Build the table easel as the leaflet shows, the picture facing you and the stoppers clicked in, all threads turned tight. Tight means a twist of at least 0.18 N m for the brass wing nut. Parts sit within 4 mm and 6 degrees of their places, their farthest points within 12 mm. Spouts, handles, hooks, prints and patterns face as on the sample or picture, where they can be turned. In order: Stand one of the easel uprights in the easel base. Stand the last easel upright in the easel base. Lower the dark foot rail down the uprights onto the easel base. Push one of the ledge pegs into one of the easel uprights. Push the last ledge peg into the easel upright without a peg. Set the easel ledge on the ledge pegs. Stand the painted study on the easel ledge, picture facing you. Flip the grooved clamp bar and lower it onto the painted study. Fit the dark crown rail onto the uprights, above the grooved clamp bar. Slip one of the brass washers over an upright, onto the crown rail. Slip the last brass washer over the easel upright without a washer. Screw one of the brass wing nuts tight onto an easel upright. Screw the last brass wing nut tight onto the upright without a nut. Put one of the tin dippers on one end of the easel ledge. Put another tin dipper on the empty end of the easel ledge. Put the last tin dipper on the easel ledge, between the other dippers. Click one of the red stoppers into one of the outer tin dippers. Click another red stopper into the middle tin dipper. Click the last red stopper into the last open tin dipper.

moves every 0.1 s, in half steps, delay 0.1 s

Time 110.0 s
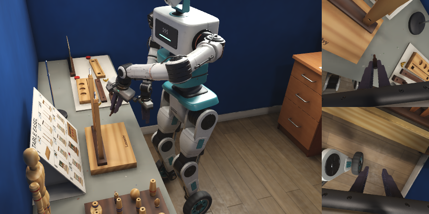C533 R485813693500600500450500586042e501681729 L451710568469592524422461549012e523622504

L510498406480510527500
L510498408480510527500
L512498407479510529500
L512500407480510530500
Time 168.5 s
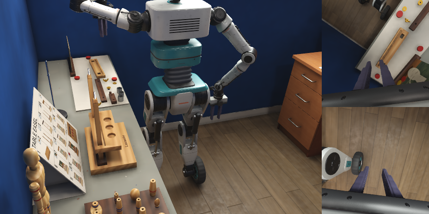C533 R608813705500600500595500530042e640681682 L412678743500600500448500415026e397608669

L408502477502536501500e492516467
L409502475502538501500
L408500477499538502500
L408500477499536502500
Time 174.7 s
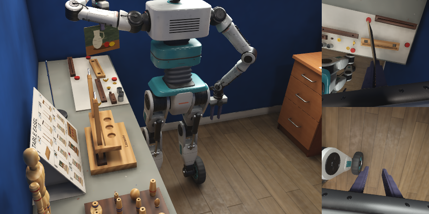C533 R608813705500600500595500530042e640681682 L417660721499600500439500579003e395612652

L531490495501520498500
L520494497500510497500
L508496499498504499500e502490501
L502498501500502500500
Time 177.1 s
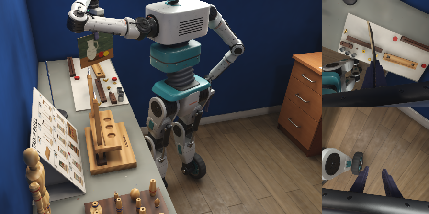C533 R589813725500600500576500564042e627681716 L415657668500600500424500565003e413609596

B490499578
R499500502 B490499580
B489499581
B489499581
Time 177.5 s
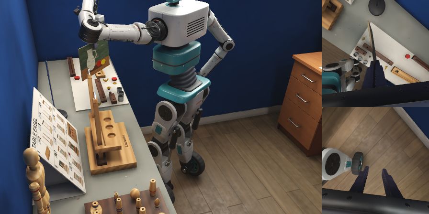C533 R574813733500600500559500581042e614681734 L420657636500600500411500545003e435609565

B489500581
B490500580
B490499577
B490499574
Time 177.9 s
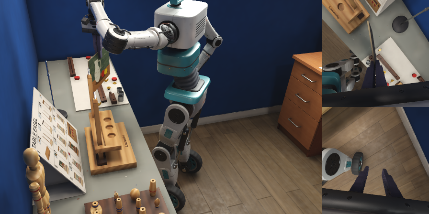C533 R557813737500600500537500593042e596681747 L432657604500600500402500522003e464609539

B491499571
B492499568
B492500563
B492500557
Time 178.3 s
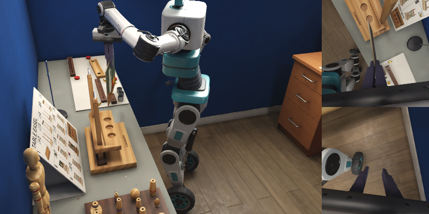C533 R542813737500600500515500599042e577681756 L450657580500600500400500499003e495609523

B493500551
R502500501 B494499546
B495500539
L499500502 B496500531
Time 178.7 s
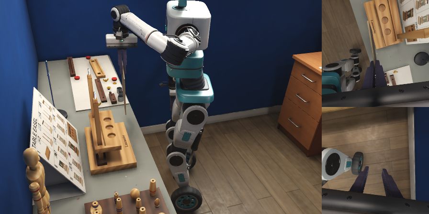C533 R531813735500600500499500600042e562681759 L466657564500600500401500483003e520609516

R501500498 B497500524
L497498500 B498500517
L498498503 B499500509
L499500502
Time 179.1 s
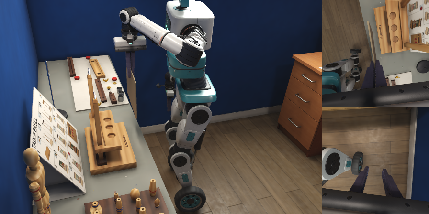C533 R526813733500600500491500600042e555681760 L474657558500600500403500475003e532609514

hold
hold
hold
L494500491
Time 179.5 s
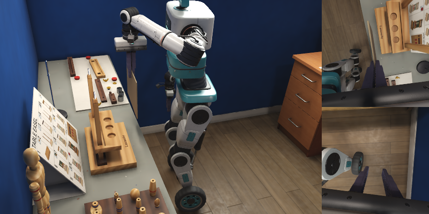C533 R526813733500600500490500600042e555681760 L474657558500600500403500475003e532609514

L485500479
L473500463
L462498444
L452498430499498502500
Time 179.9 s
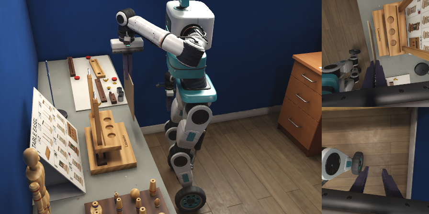C533 R526813733500600500490500600042e555681760 L471657553500600500403500475003e532610514

L444500421
L441500419499498502500
L442498420
L447498426497498500500e472484511
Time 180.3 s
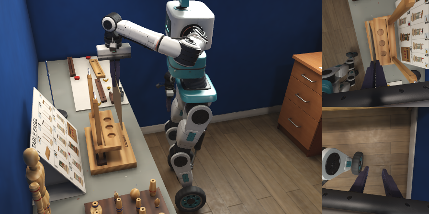C533 R526813733500600500490500600042e555681760 L458657534500600501404500474003e528610515

L455498437e473482513
L468498456
L482500474
L491500488
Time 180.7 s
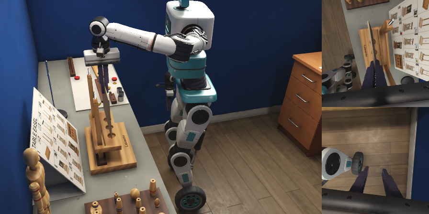C533 R526813733500600500490500600042e555681760 L449657522500600500404500473003e522607517

hold
L500498500
hold
hold
L493502500
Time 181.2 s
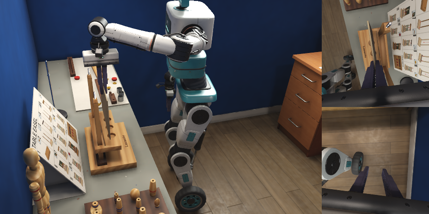C533 R526813733500600500490500600042e555681760 L449657521500600500404500473003e522607518

L486506499496500499500
L478510499494500498500
L475514497492500497500
L482520497494500498500
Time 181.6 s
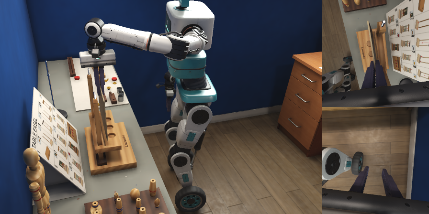C533 R526813733500600500490500600042e555681760 L445659521501600497404500473003e519606519

L490520500
L496516505
L497514508
L497514508500498500500
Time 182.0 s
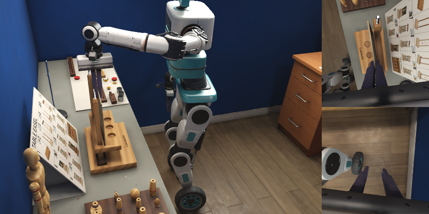C533 R526812733500600500490500600042e555681760 L443662521501600496404500473003e516606520

L498516506500498500500
L500508503504500501500
L501506498508500503500
L501510496508500503500
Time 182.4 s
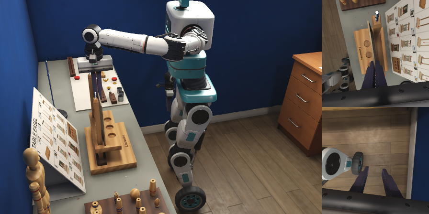C533 R526813733500600500490500600042e555681760 L443665522501600496404500472003e516607519

L502512494508500503500
L502508494506500502500
L501504496
hold
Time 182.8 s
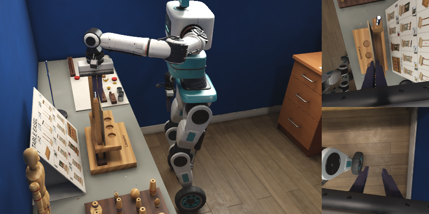C533 R526813733500600500490500600042e555681760 L443667520500600500404500472003e518609518

L501502498
hold
hold
L498504499501500498523
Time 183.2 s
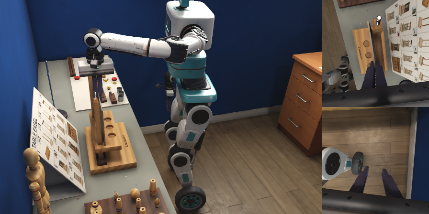C533 R526813733500600500490500600042e555681760 L443667520499600500404499472003e518609518

hold
hold
hold
hold
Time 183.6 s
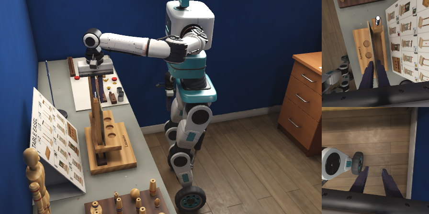C533 R526813733500600500490500600042e555681760 L443667520500600500404500472022e518609518

L502500501
L502498501
L500492500
L500484500
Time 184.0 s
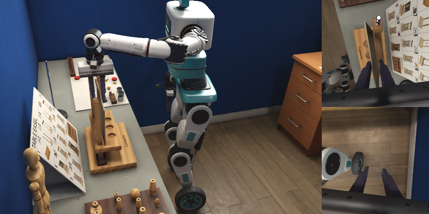C533 R526813733500600500490500600042e555681760 L444667520500600500404500472026e518609518

L500470500
L500454500
L502442504
L507436510500500500540
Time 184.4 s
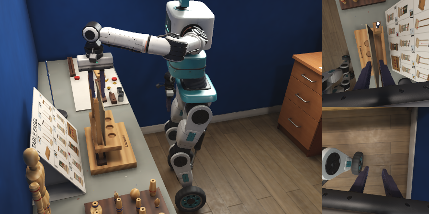C533 R526813733500600500490500600042e555681760 L443661520500600500404500472026e517607519

L515430516e505472506
L519430521e507470508
L521434525
L519444524
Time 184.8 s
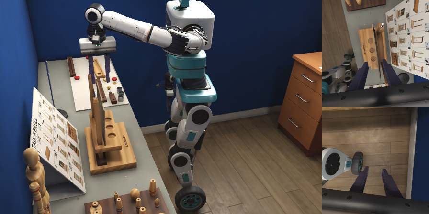C533 R526813733500600500490500600042e555681760 L446646523500600500404500472045e518602520

L514460518
L510476510
L505490504
hold
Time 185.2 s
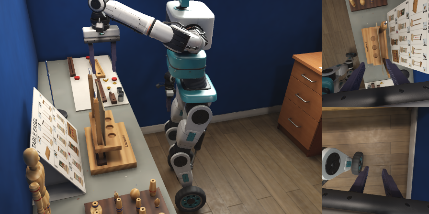C533 R526813733500600500490500600042e555681760 L450636527500600500404500472066e519599521

hold
hold
B500500499
B500500493
B500500483
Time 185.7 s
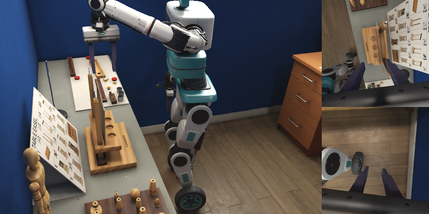C533 R526813733500600500491500600042e555681760 L449636528500600500404500473066e518598522

L499500502 B500500470
L498500503 B500500458
R502500501 B500500448
L499500502 B500500440
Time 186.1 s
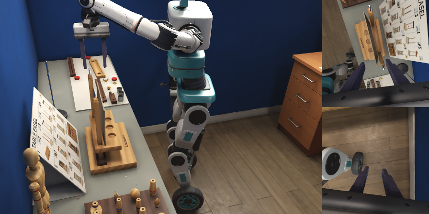C533 R535813735500600500501500600042e565681759 L437636539500600500401500483066e507598525

L499500502 B500500434
B500500429
B500500426
B500500425
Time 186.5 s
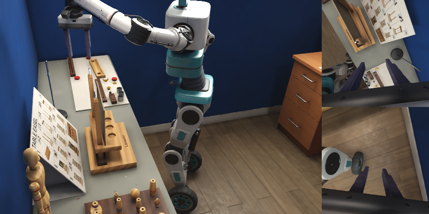C533 R553812737500600500522500598042e586681754 L416636566500600500400500504066e483598537

R501500498 B500500427
B500500431
B500500437
B500500445
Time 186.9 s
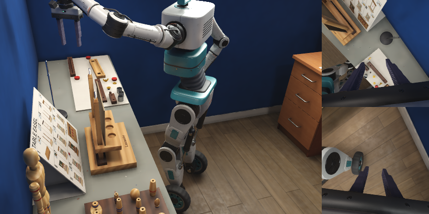C533 R573812734500600500543500590042e609681744 L401636598500600500403500526066e459598555

B500500454
R499500502 L501500498 B500500465
B500500476
L500500497 B500500489
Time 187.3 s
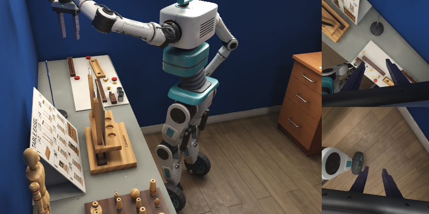C533 R583813731500600500554500584042e622681734 L396636618500600500408500538066e446598570

R500500500 L500500497
hold
hold
hold
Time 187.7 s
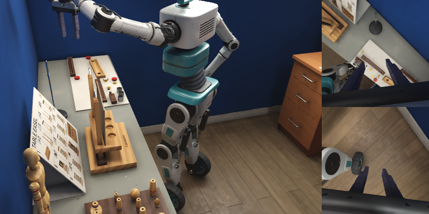C533 R584812731500600500555500583042e623681733 L395636619500600500408500539066e445598571

L501508508500498500500
L503516520503496500500
L503530540504492501500
L506544556506488499500
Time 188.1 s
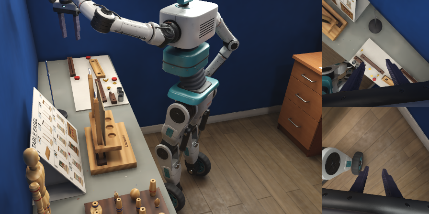C533 R584813731500600500555500583042e623681733 L396639623500600502407500537066e445599572

L508556570506484499500
L506564579507482500500
L508566583510482500500
L508564583510482500500
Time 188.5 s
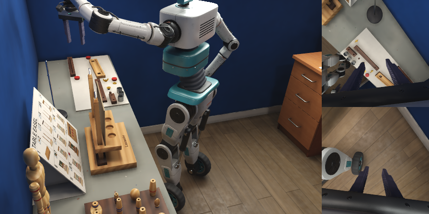C533 R584813731500600500555500583042e623681733 L397652639500600506403498525066e441602576

L508564583510482500500e486508529
L508566583510484500500
L508564580510484500500
L508564580510482500500
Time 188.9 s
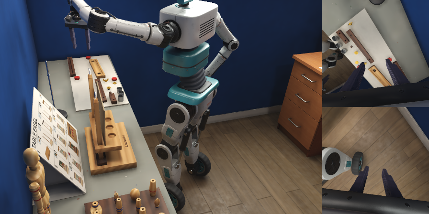C533 R584813731500600500555500583042e623681733 L399666657499599512401498512066e438604583

L507564582509482502500
L507564582509482502500
L507564582510482500500
L507564582512482501500e488520553
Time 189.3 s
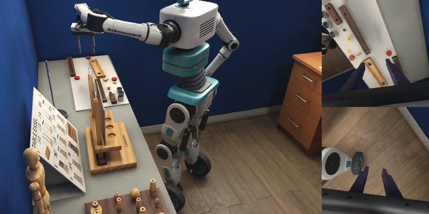C533 R584813731500600500555500583042e623681733 L401681675497598518400497497066e434608593

L507564582509482502500e492518558
L507564582509482502500e494522562
L507564582510482500500
L505564581510482500500
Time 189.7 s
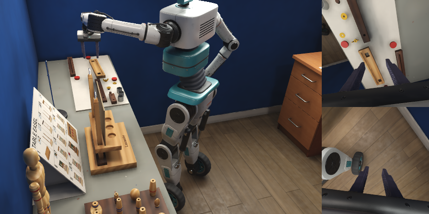C533 R584813731500600500555500583042e623681733 L402695694494597524401498483066e432613607

L505564581509482502500
L505564581509484502500
L504558572509484502500
L502548561508486503500
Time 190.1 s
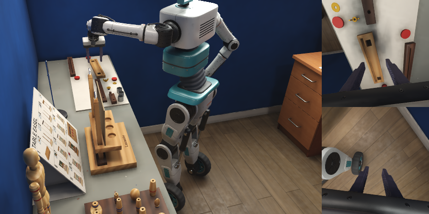C533 R584813731500600500555500583042e624681733 L404710712491595529404500470066e432622622

L501532543506490502500
L501520526
L499508512502498501500
hold
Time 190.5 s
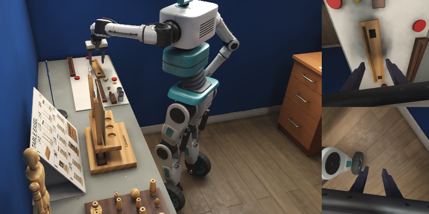C533 R584813731500600500555500583042e624681733 L404716720488594532407500464066e435628631

hold
hold
L500506500
L500512500
L500524500
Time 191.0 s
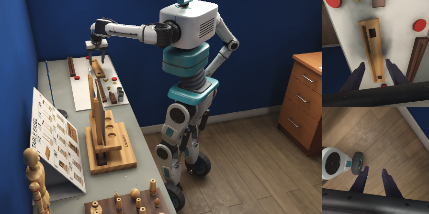C533 R584813731500600500555500583042e624681733 L404717720488594532407500464066e435628632

L500534500
L500538500
L500536497
L500526500502500501500
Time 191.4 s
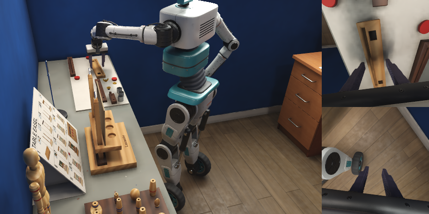C533 R584813731500600500555500583042e624681733 L404724720488594531407500464066e435632633

L500516500
L500506500
hold
L500500500500500500460
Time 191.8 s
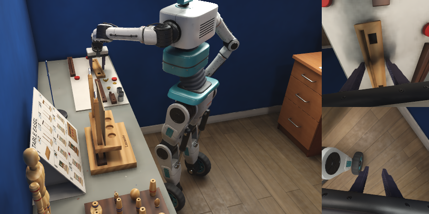C533 R584813731500600500555500583042e624681733 L404728720487594532407500464066e436634633

L500500500500500500460
L500500500500500500460
L500500500500500500460
L500498500500500500490
